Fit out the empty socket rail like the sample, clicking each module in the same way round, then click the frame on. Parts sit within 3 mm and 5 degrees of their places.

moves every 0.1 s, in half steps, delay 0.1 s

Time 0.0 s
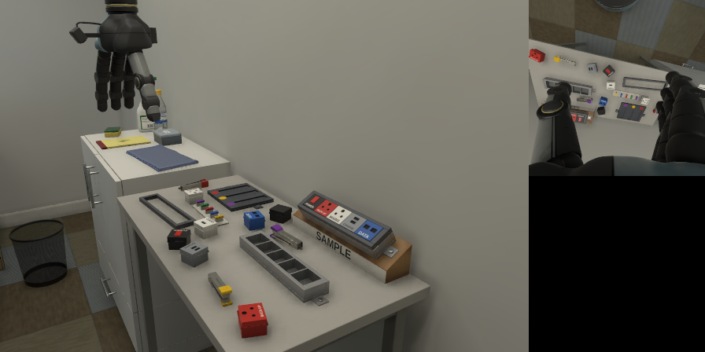C518 R431529463500600500436500577152t500408676i530590678m500590678r470590678e372400384

hold
Ri500503499r500503499
Ri500513494r500513494
Ri500520490r500520490
Ri500528482r500528482
Ri500522485r500522485
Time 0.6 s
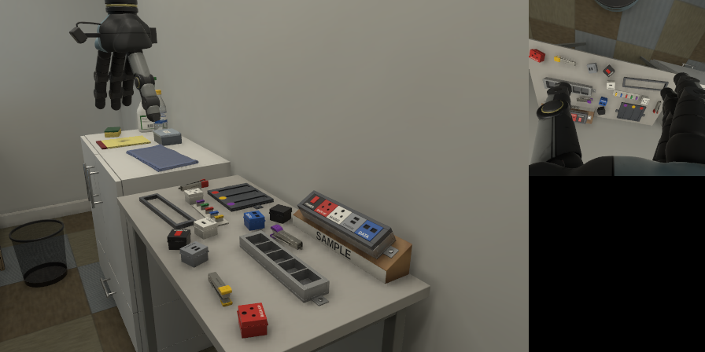C518 R431529463500600500436500577152t500408676i530605671m500590678r470605671e372400384

Ri500515489r500515489
Ri500507494r500507494
hold
hold
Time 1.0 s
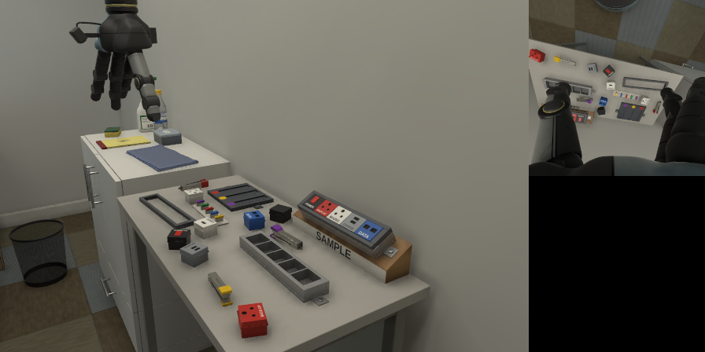C518 R431529463500600500436500577152t500407676i530623659m500590678r470623659e372400384

R501500502t500504500m500497500
R502498509t500507500m500493500
R505508528500502500500t500510500m500490500
R509526552500506500500t500511500m500490500
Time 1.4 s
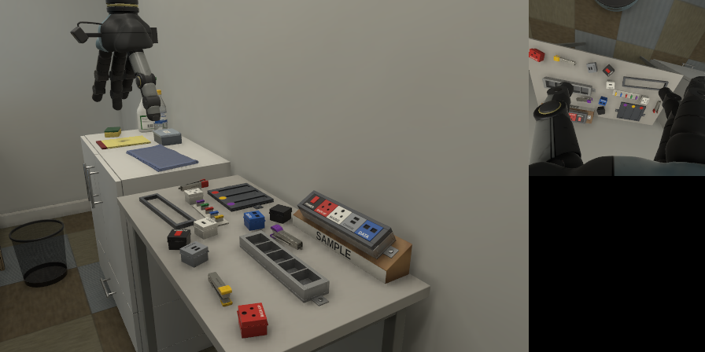C518 R432528464500600500436500577149t500413676i530621660m500585679r470621660e373400384

R516546574500520500500t500510499m500490499
R519558586500536500500t500508499m500490499
R517564591502550501500t500506499m500489499
R517568591502560501500t500506500m500489500
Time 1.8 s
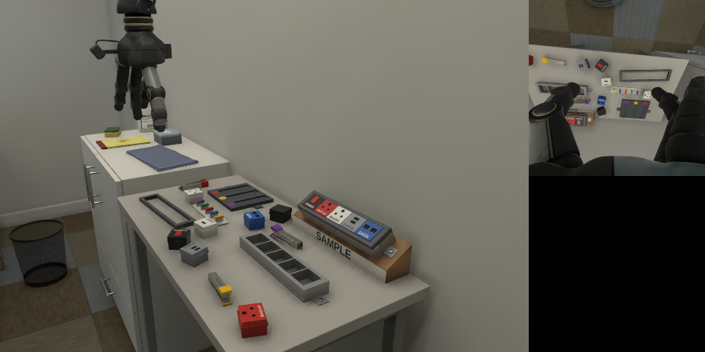C518 R435538480499600499451500587124t500424676i530621660m500571678r470621660e382407395

R518572589502564499500t500507500m500489500
R516574589502566499500t500508500m500489500
R516574589502568499500t500508500m500489500
R518574589503568497500t500509500m500489500
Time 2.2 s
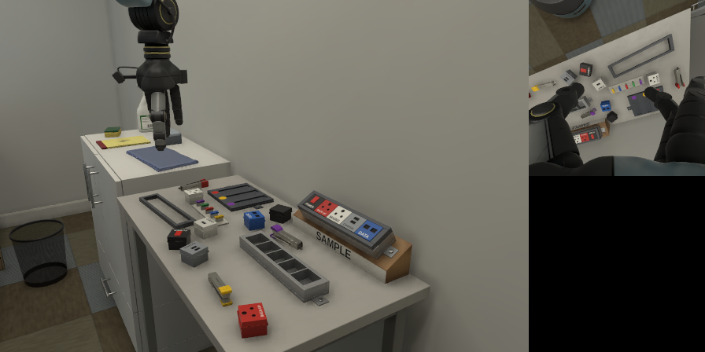C518 R438553498499600500494500600104t500431676i530621660m500558678r470621660e390419413

R518574588503566497500t500509500m500488500
R514574587505566497500t500509500m500495500
R517576583505568497500t500509500m500495500
R517580583503568497500t500509500
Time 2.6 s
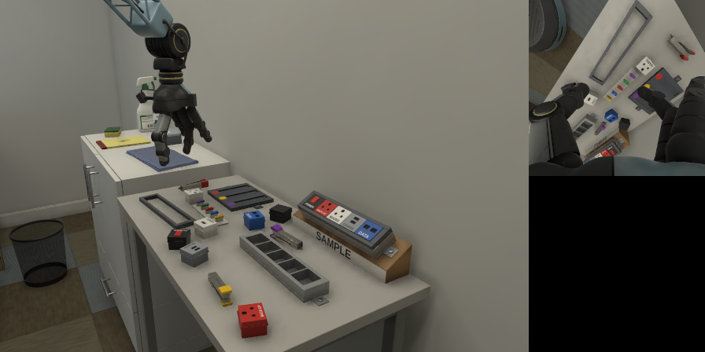C518 R442568516500600501541499591084t500441676i530621660m500547678r470621660e392433431

R516580579502566499500t500509500
R514576572502564499500t500499500m500499500
R512566555503554497500t500508499i500502498m500486498r500502498
R508554539503540497500t500501500i500504496m500499500r500504496
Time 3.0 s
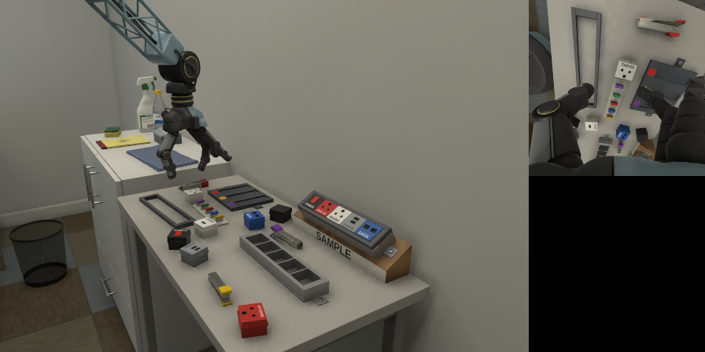C518 R445584532501600501578498563075t500447676i530621660m500545678r470621660e392450448

R505536522503524497500t500505500i500504496m500502501r500504496
R504518509t500503500
R501506502502502499500
Rm500501500
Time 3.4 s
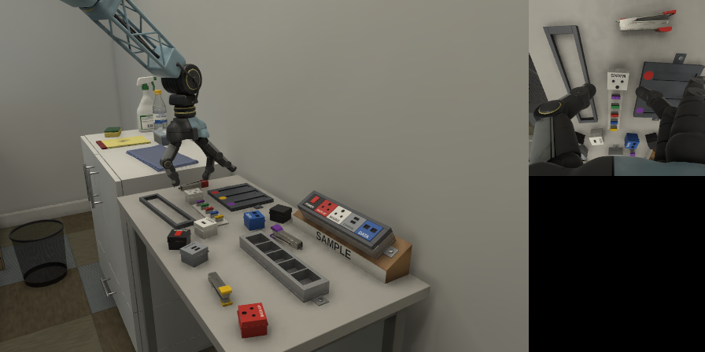C518 R446591536503600502586497551069t500452676i530620661m500544678r470620661e391458455

hold
hold
hold
R502500501m500499500
R501510502t500504500m500496500
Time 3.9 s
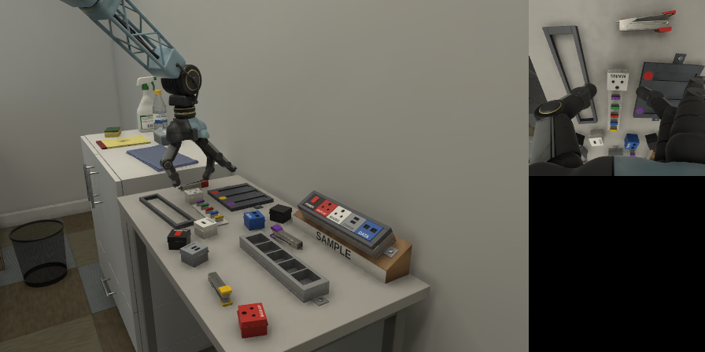C518 R446591536503600502586496551069t500452676i530620661m500545678r470620661e391458455

R501522504500502500500t500505500m500495500
R501534504t500505500m500495500
R501538504t500505500m500495500
R499534502t500505500m500495500
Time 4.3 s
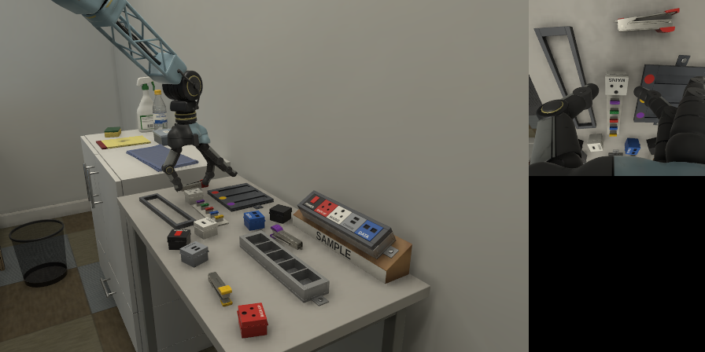C518 R447596537503600502586496550060t500457676i530620661m500540678r470620661e391461456

R500526500t500505500m500494500
R500516500t500505500m500494500
R500508500t500505500m500494500
R500504500t500505500m500494500
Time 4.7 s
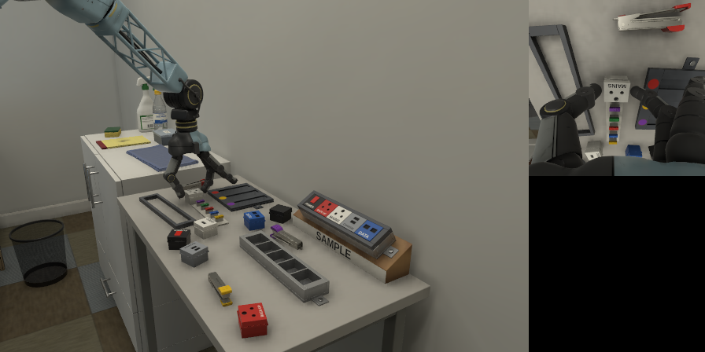C518 R447601537503600502586496550049t500462676i530620661m500534678r470620661e392465458

Rt500505500m500494500
Rt500505500m500494500
Rt500504499i500504496m500494498r500504496
Rt500510497i500501499m500484494r500501499
Rt500516495i500497502m500475490r500497502
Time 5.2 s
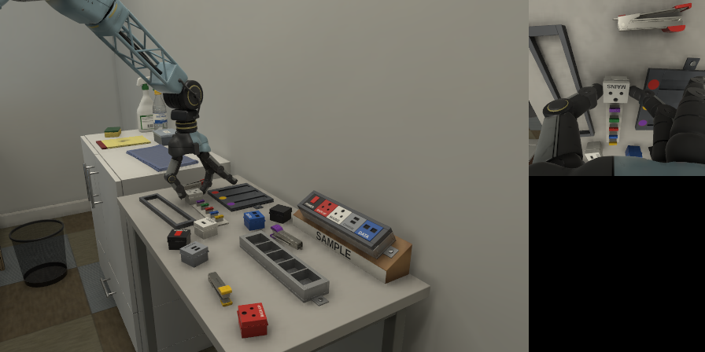C518 R447601537503600502586496550041t500465676i530620661m500530679r470620661e392465458

R500498500t500517495i500494504m500474490r500494504
R500492500t500518495i500494505m500474491r500494505
R501480496i500497502r500497502
R508452486500496500500i500499501r500499501
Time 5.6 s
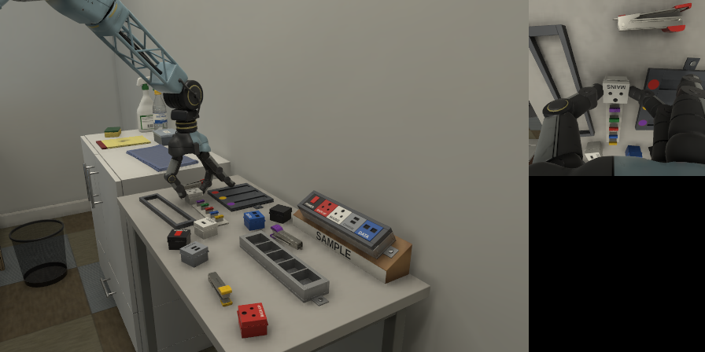C518 R447601537503600502586496550039t500466676i530610669m500528678r470610669e392465458

R520428470500492500500
R538418444500480500500i500497502r500497502
R552426421500468500500
R563442401499458502500
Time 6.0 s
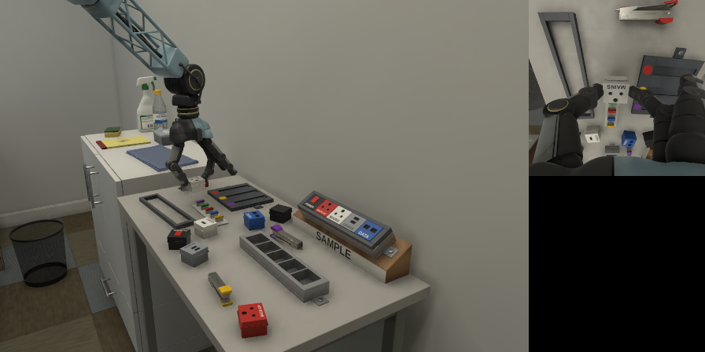C518 R450589531503600503583496556039t500466676i530609670m500528678r470609670e393455451

R567458394499450502500
R570474390498448501500
R570482390498448499500
R569490388500448500500
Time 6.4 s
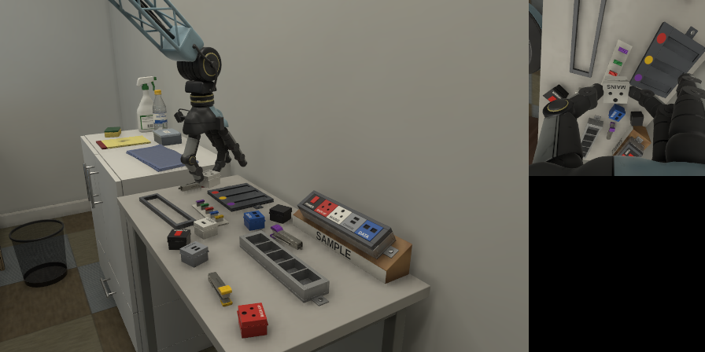C518 R464579510502600503559496580039t500466676i530607671m500528678r470607671e402444434

R571494388499446502500
R571500386499446502500
R571506388500448500500
R571508388500448500500
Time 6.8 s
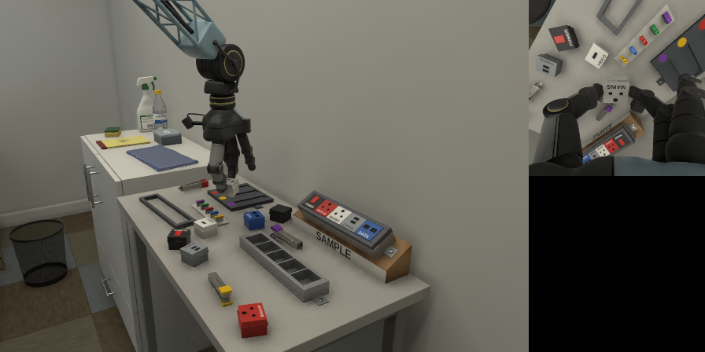C518 R478578487501600504525496597039t500466676i530607671m500528678r470607671e413441416

R571512388498448499500e554514413
R571520388498448499500e554522413
R570524390500448500500e549526418
R566526398500450500500
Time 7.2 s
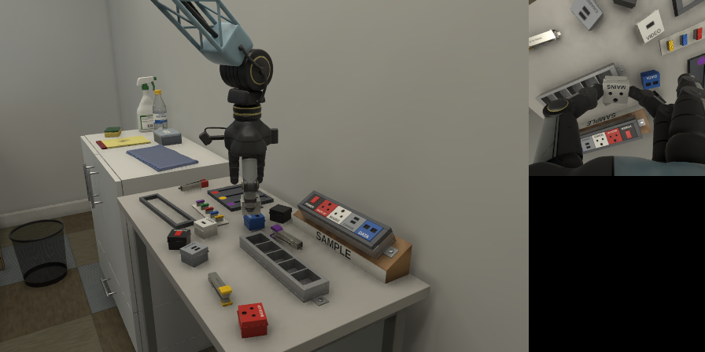C518 R492581464500600503487497599039t500466676i530607671m500528678r470607671e424444398

R559530408500454500500
R546532429500464500500
R530530450500474500500
R515520475500486500500
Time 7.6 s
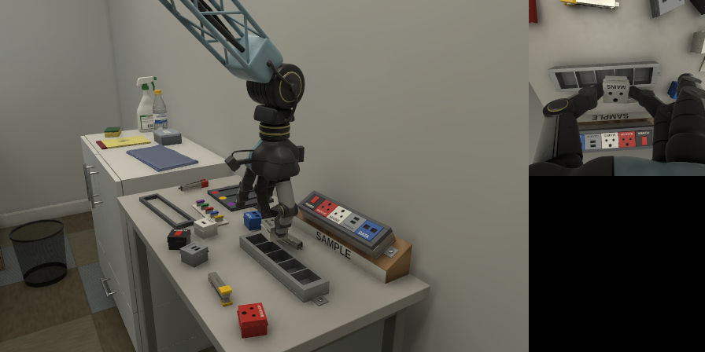C518 R504587444498600503456496590039t500466676i530607671m500528678r470607671e432450385

R504512491
R501506498499498498500
hold
hold
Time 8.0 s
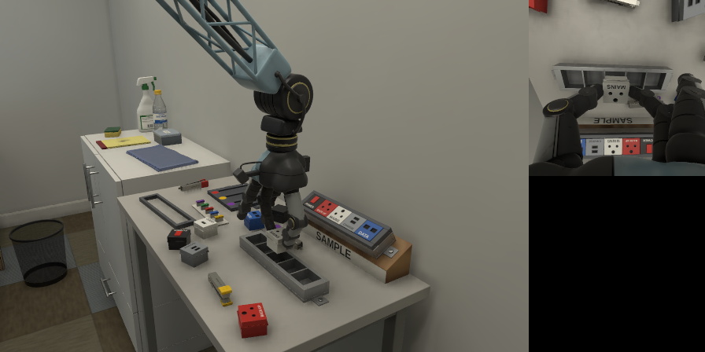C518 R506590441498600503450496587039t500466676i530607671m500528678r470607671e434453382

hold
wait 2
R500500500
R500504500
R498508499
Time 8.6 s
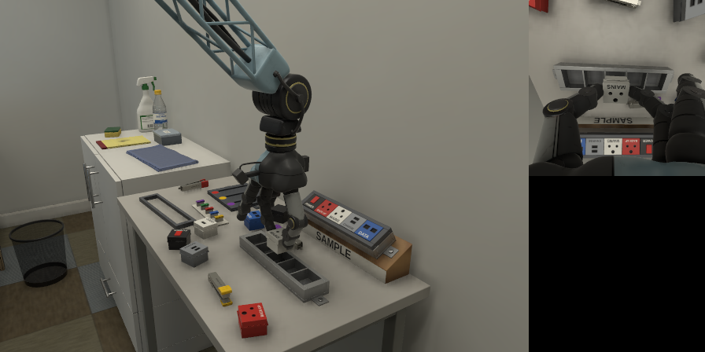C518 R506590441499600503450497586039t500466676i530607671m500528678r470607671e434452383

R499510498
R499510498
R500510500
R500510500
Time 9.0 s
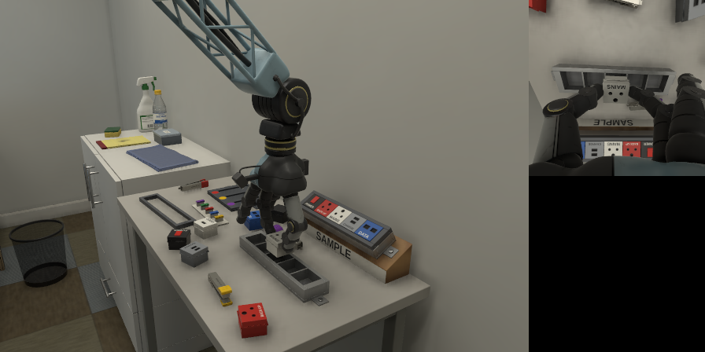C518 R506592441499600503450497586039t500466676i530607671m500528678r470607671e434453383

R500510500
R500510500
R500510500
R500512500
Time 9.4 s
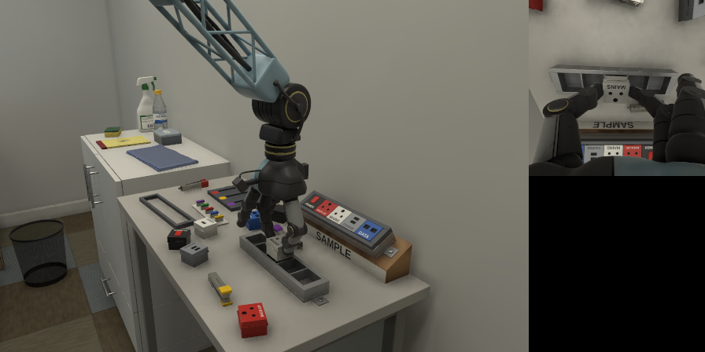C518 R506594441499600503450497586039t500466676i530607671m500528678r470607671e435455383

R498512499
R500512500
R502498501
hold
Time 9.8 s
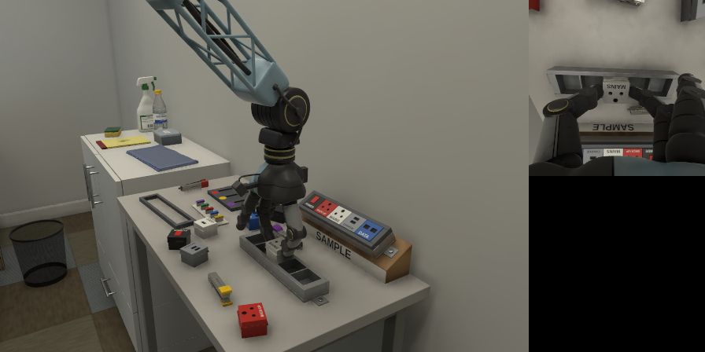C518 R506596440499600502450497587039t500466676i530607671m500528678r470607671e435455383

hold
hold
hold
hold
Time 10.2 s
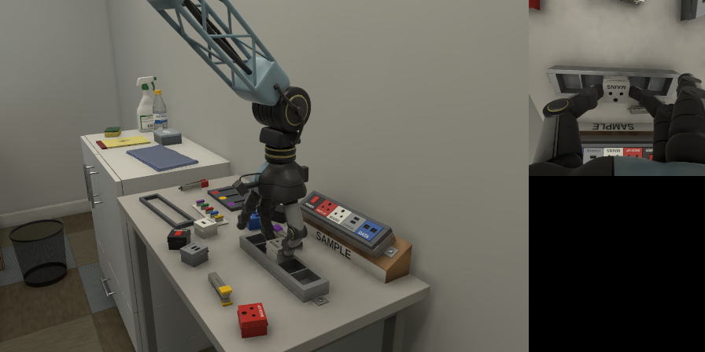C518 R506595441499600503450497586039t500466676i530607671m500528678r470607671e435455383

R500500500
R500502500
R499504502501500498500
R499504502
R500504500501500498500
R500506500
